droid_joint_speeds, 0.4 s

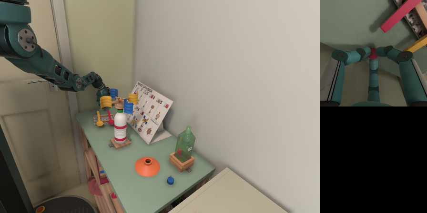R joints -68 46 41 -33 -64 -121, 343 513 36, -1 0 -100, -95 -31 1, 13, tips 0 -16 152, 12 7 152, -13 8 152. Torso joints 651. Base. Camera 306 -601 587, 37 82 -43, 93 -36 11

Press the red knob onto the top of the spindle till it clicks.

[0.00, -0.01, 0.09, 0.02, -0.06, -0.05, 1.00, 0.000, 0.000, 0.000, 0.000, 0.000, 0.000, 0.000, 0.000, 0.000, 0.081, 0.000, 0.000, 0.000]
